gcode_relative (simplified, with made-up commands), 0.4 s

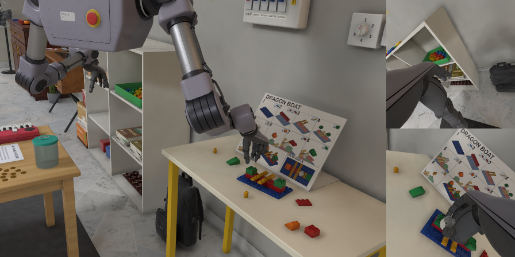R 310 -440 95, 0 0 -100, 94 -34 0, 24, tips 15 27 124, 22 66 125, 5 66 125, -12 43 56, -28 39 51. L 487 386 218, 0 0 -100, -100 0 0, 96, tips 15 12 123, 26 -105 124, 5 -106 125, -16 -106 122, -40 -102 103. Base. Camera -894 -684 647, 87 35 -34, 39 -92 5

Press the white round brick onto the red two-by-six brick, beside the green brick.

T1 G91 G1 X-10.1 Y-71.6 Z-29.6 A0.2 B0.1 C-0.4 S8.4
